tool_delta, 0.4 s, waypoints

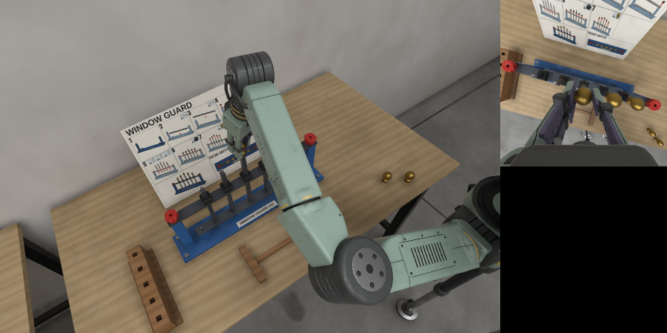R -76 552 485, -19 97 18, 69 0 73, 27. Base. Camera 874, -8 80 60, 100 9 0

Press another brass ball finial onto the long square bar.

R500500497500500500473 B500500500
